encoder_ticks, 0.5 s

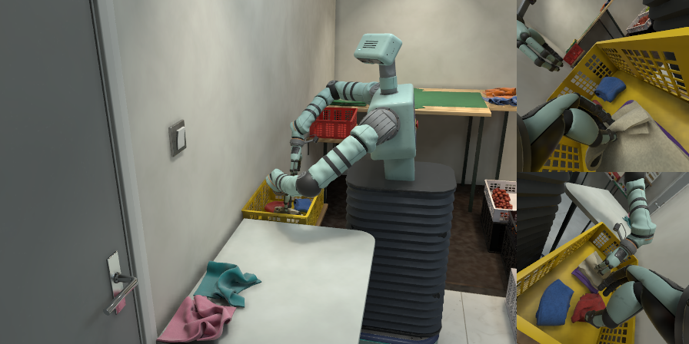R joints 79 60 -92 108 104 -41 -15, 428 -118 186, -1 -10 -99, 10 99 -10, 38, tips 13 14 105, 18 64 105, 3 64 105. L joints 50 35 -64 84 99 -54 -35, 437 39 75, 0 -4 -100, 1 100 -4, 4, tips 13 -26 106, 23 -42 105, 4 -45 105. Torso joints 243. Base. Camera -29 1929 997, 28 -89 -36, -96 -29 -3
2946,2728,1000,3282,3229,1579,1877,38,13,14,105,18,64,105,3,64,105,2614,2449,1317,3001,3174,1430,1650,4,13,-26,106,23,-42,105,4,-45,105,243,0,0,2048

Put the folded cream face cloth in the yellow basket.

2946,2727,999,3282,3224,1581,1886,38,13,14,105,18,64,105,3,65,105,2608,2409,1311,2954,3158,1446,1629,0,15,-53,96,16,-30,99,4,-39,102,243,0,0,2048
